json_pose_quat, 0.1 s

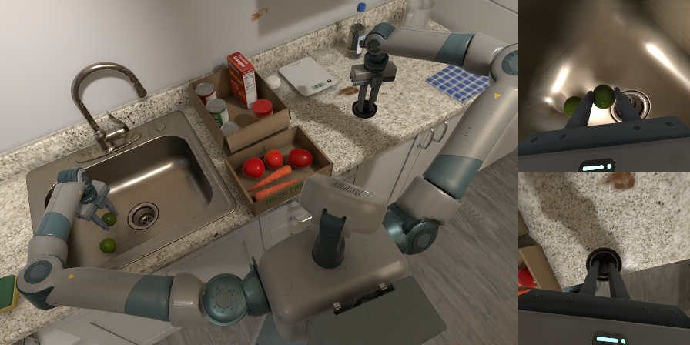R 525 -395 277, 0 0 -100, -26 -97 0, 22. L 591 577 53, 0 0 -100, 79 -61 0, 50. Base. Camera -182 187 1113, 57 -14 -81, -35 -93 -8
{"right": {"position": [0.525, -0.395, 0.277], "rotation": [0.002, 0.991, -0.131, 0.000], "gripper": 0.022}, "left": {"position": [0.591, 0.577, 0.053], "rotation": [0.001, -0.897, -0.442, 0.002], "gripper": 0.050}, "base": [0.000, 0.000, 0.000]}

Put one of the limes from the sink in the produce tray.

{"right": {"position": [0.525, -0.395, 0.278], "rotation": [0.001, 0.991, -0.131, 0.000], "gripper": 0.001}, "left": {"position": [0.592, 0.576, 0.125], "rotation": [0.001, -0.897, -0.442, 0.003], "gripper": 0.049}}
